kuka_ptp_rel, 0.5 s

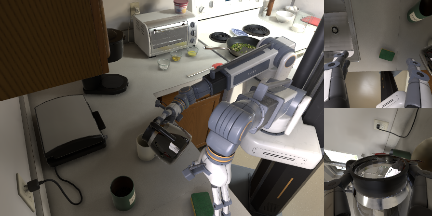R joints -42 77 59 110 -33 53, 471 377 180, 30 95 0, 23 -8 -97, 95, tips 0 -52 146, 12 56 147, -12 62 147. L joints 64 115 95 0 -110 64, 263 612 263, 4 8 -100, 63 -78 -4, 126, tips 0 75 145, 12 -74 147, -12 -74 147. Torso joints 691. Camera 297 930 825, 19 -71 -68, -96 -28 2

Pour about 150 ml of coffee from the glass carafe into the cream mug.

R: PTP_REL {A1 0.48, A2 0.37, A3 1.6, A4 -1.17, A5 -0.34, A6 5.78}
R: GRIP(79.7)
R: SET_thumb({thumb_x 0.0, thumb_y 2.1, thumb_z -1.3})
R: SET_middle({middle_x 0.0, middle_y -2.0, middle_z -1.1})
